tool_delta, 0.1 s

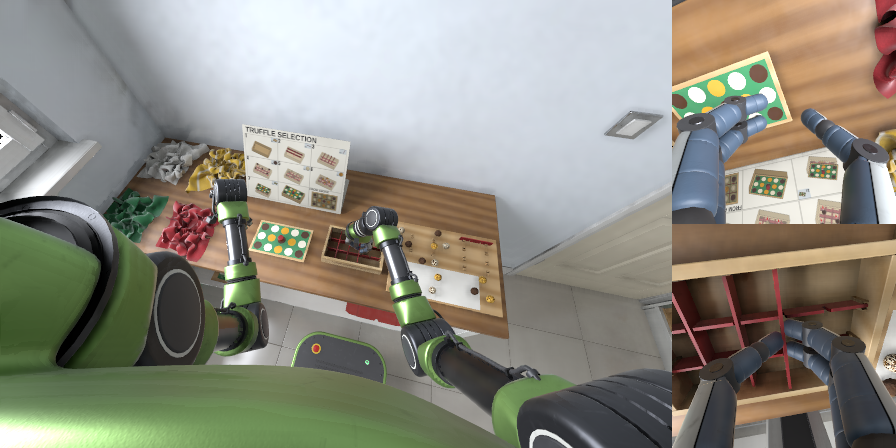R 90 862 387, 11 99 -2, 96 -11 -24, 0, tips 0 -8 144, 12 7 146, -12 7 146. L -338 767 445, 0 100 0, -80 0 60, 32, tips 0 25 145, 12 -24 146, -12 -24 147. Base. Camera 1709, 0 87 49, 100 0 0

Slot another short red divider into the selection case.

R500499512500500500500t500508496i500492497m500494497 L500500500500500500501t500500500i500501500m500500500 B500500500
